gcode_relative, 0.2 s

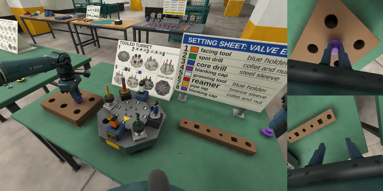R 351 -372 212, 0 0 -100, -54 -84 0, 54. L 561 398 83, 0 0 -100, -100 -8 0, 19. Base. Head 6 40. Camera 114 8 506, 76 7 -64, 10 -100 0

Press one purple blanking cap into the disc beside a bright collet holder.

T2 G91 G1 X0.0 Y0.0 Z6.9 A0.0 B0.0 C0.0 S0.0
